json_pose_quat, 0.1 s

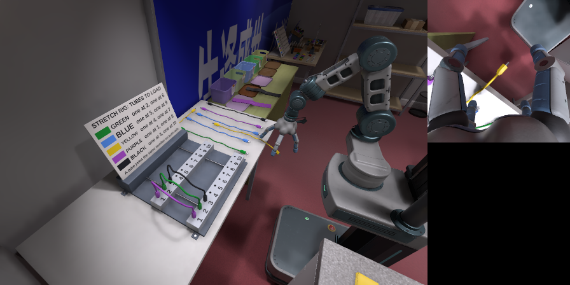R 397 -146 834, 10 -1 -99, 8 100 0, 160, tips 0 -92 158, 92 0 158, 0 92 158, -92 0 158. Base. Camera 384 711 1515, 31 -69 -66, -91 -42 1
{"arm": {"position": [0.397, -0.146, 0.834], "rotation": [0.050, 0.039, 0.998, -0.001], "gripper": 0.160, "thumb": [0.000, -0.092, 0.158], "index": [0.092, 0.000, 0.158], "middle": [0.000, 0.092, 0.158], "ring": [-0.092, 0.000, 0.158]}, "base": [0.000, 0.000, 0.000]}

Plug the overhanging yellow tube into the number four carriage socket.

{"arm": {"position": [0.399, -0.146, 0.835], "rotation": [0.039, 0.066, 0.997, 0.002], "gripper": 0.144, "thumb": [0.000, -0.082, 0.158], "index": [0.080, 0.000, 0.158], "middle": [0.000, 0.080, 0.158], "ring": [-0.080, 0.000, 0.158]}}
